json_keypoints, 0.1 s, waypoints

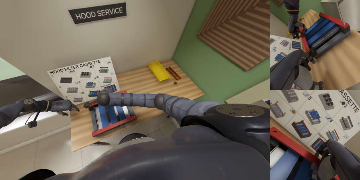R 468 79 85, 2 -6 -100, 100 9 2, 9, tips 18 29 107, 18 62 109, 6 45 63, -10 43 56, -22 41 51. L 439 329 87, 0 0 -100, -7 100 0, 40, tips 15 -9 124, 15 -84 126, 6 -44 74, -10 -40 66, -21 -39 60. Base. Head -18 58. Camera 116 -21 698, 50 -16 -85, -31 -95 0
{"right": {"points": [465.3, 86.0, 204.9, 453.3, 77.5, 84.9, 482.3, 80.2, 85.4], "thumb": [17.7, 29.5, 107.1], "index": [18.1, 62.1, 108.6], "middle": [6.3, 45.0, 62.6], "ring": [-9.9, 43.0, 55.9], "little": [-21.8, 41.1, 50.8]}, "left": {"points": [438.5, 329.1, 206.9, 436.4, 358.7, 86.9, 440.8, 299.2, 87.0], "thumb": [15.1, -9.2, 124.3], "index": [14.8, -84.0, 125.7], "middle": [6.2, -43.7, 73.8], "ring": [-9.6, -40.0, 66.2], "little": [-21.0, -39.0, 59.6]}, "base": [0.0, 0.0, 0.000], "head": [-0.315, 1.013]}

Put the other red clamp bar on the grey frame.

{"right": {"points": [465.3, 86.7, 205.2, 457.8, 78.6, 85.2, 477.8, 80.4, 85.5], "thumb": [17.2, 31.9, 104.6], "index": [19.1, 55.9, 105.8], "middle": [6.3, 45.1, 62.5], "ring": [-10.0, 43.2, 55.7], "little": [-21.0, 40.2, 51.7]}, "left": {"points": [438.0, 328.6, 207.0, 436.5, 358.6, 87.1, 440.9, 299.3, 86.9], "thumb": [15.0, -8.9, 124.3], "index": [14.8, -84.2, 125.7], "middle": [6.3, -43.5, 73.4], "ring": [-9.7, -40.0, 65.8], "little": [-21.0, -38.6, 60.0]}, "base": [0.0, 0.0, -0.001], "head": [-0.318, 1.011]}
